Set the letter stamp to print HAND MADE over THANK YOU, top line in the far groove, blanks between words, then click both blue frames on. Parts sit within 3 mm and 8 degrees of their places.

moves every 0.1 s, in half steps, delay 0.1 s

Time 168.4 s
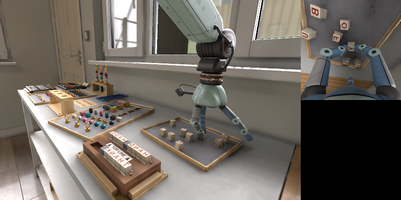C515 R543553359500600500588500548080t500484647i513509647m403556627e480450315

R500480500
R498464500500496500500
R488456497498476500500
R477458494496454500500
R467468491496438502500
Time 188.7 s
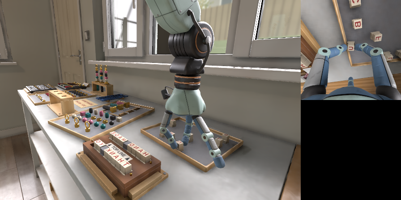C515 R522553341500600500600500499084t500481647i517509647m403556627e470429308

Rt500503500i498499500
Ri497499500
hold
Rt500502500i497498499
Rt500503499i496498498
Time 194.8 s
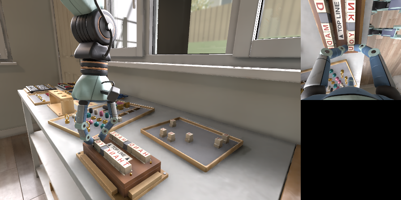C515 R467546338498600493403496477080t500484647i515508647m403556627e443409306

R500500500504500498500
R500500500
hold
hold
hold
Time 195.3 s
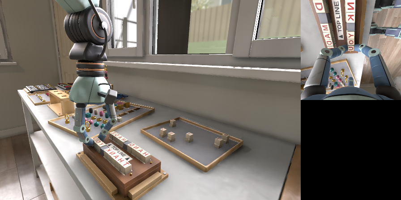C515 R467547338498600495403497477080t500484647i515508647m403556627e443409305

Rt500498500i502501500
hold
hold
Rt500498500i502501500
hold
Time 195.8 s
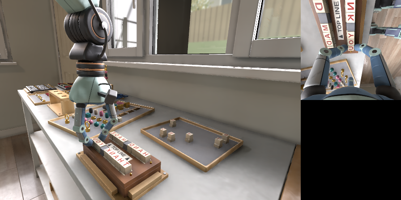C515 R467547338498600495403497477083t500482647i516509648m403556627e443409305

Ri502501500
Rt500498500i502501500
Ri502501500
Rt500498499
Rt500498499i502501499
hold
Rt500497500i502501500
R500498500t500493501i508505500
R500484502500504500500
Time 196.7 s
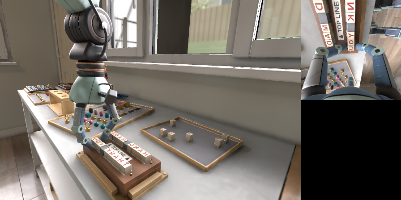C515 R467547338498600495403497477090t500477646i521511647m403556627e443409305

R502470504500510500500
R507470513500530498500t500499500
R512478521500550498500
R519486532500564498500
R522488538500570498500
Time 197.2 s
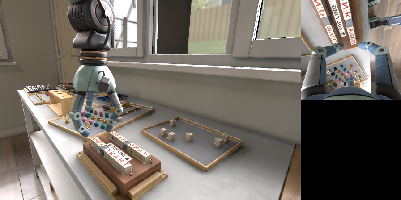C515 R469540342498600496401499513099t500472647i528516647m403556627e441407303

R524492543498572498500
R527494547500574498500
R529494549500572496500
R531496549500572496500
R531498551500574498500
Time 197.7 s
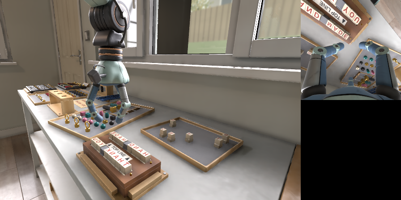C515 R476538354499600496426502567099t500472647i528516647m403556627e444410308

R531498553500574498500
R529498549500572498500
R527500547500572498500
R528500545500574496500
R524502541500572496500
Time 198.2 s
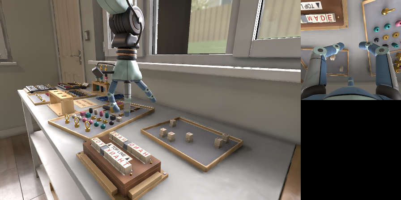C515 R484538368498600497487503599099t500472647i528516647m403556627e448417315

R519502530502564498500
R515500526502560498500
R512500517500550498500
R507500513500538498500
R505502511500526500500
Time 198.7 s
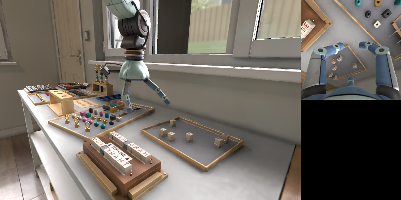C515 R488538375499600497542503591099t500472647i528516647m403556627e451422319

R503502506500516500500
hold
R500498500502502500500
hold
R500500500500500500500
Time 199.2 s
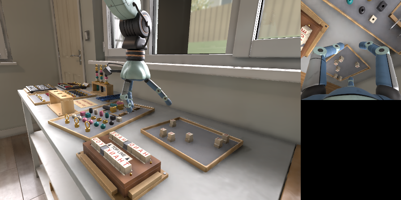C515 R489538376499600498551502586099t500472647i528516647m403556627e451423320

hold
hold
B500502500
B500505500
B500509500
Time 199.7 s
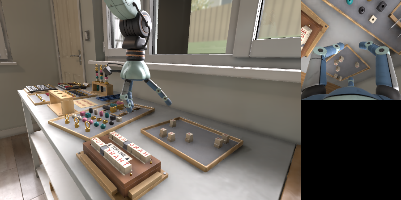C515 R489538376499600498551502586099t500472647i528516647m403556627e451423320

B500513500
B500517500
B500520500
B500523500
B500526500
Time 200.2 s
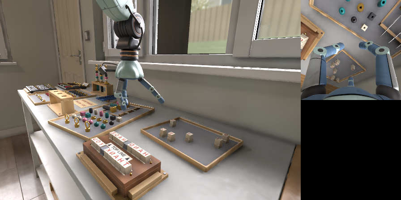C515 R482538383499600498551502586099t500472647i528516647m403556627e445423326

B500529499
B500531499
B500533500
B500535500
B500537500
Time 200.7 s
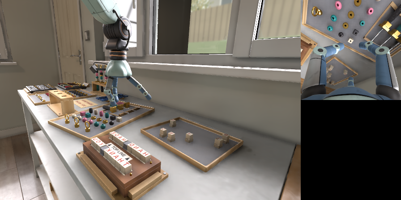C515 R471538394499600498551502586099t500472647i528516647m403556627e434423337

B500537500
B500538500
B500538499
B500539499
B500538500
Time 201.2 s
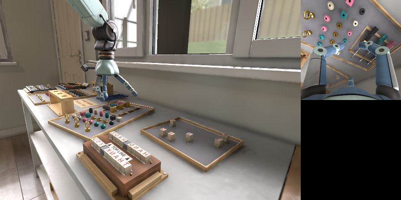C515 R456538409499600498552502586099t500472647i528516647m403556627e420423351

B500537500
B500536500
B500534500
B500532500
B500529499
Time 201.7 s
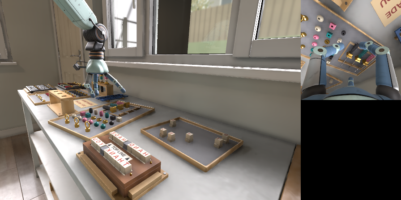C515 R442538423499600498552502586099t500472647i528516647m403556627e406423366

B500527499
B500524500
B500521500
B500518500
B500515500
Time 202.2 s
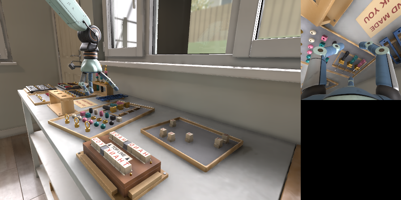C515 R433538433499600498552502586099t500472647i528516647m403556627e396423376

B500511500
B500507500
hold
hold
hold
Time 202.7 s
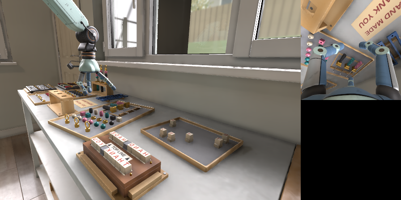C515 R430538436499600498552502586099t500472647i528516647m403556627e392423379

hold
hold
R502500504500512500500
R505500507500524500500
R507500511500538500500
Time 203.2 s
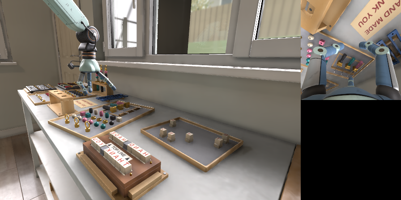C515 R431538436499600498557502582099t500472647i528516647m403556627e392423380

R508502517500552498500
R511502525500562498500
R515502532500568500500
R518502536500570500500
R520506540500572498500
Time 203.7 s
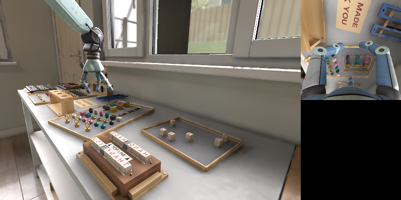C515 R434539444499600498594502534099t500472647i528516647m403556627e394429384

R519506546500572498500
R521506548500572498500
R521506550502572498500
R521508550502572498500
R521510550502572500500
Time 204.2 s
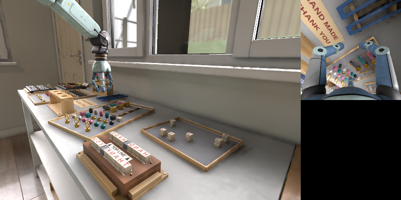C515 R439540456500600499596500474099t500472647i528516647m403556627e397438390

R519512550502572500500
R517512548500572498500
R516512544500570498500
R512514535502564500500
R509514529502558500500
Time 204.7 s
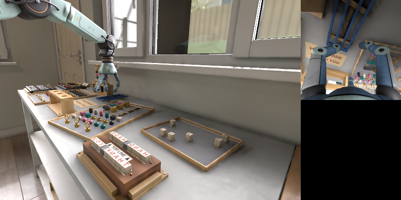C515 R444543468500600499559499420099t500472647i528516647m403556627e399456398

R508514523502548498500
R506514519500536498500
R505516513500526500500
R503516508500516500500
hold
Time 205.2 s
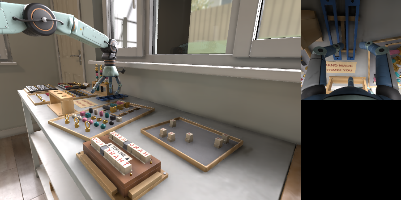C515 R446547473500600500526500404099t500472647i528516647m403556627e400469401

R500502500
R500500500
hold
hold
R507494507504500498500
R515490512507500495500
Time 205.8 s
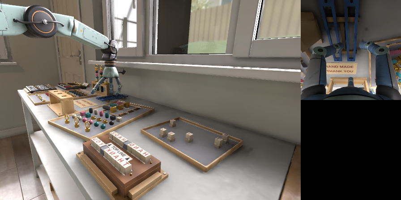C515 R446548474500600500525500403099t500472647i528516647m403556627e400470401

R513498509505500494500
R509508507504500496500
R506508505
hold
hold
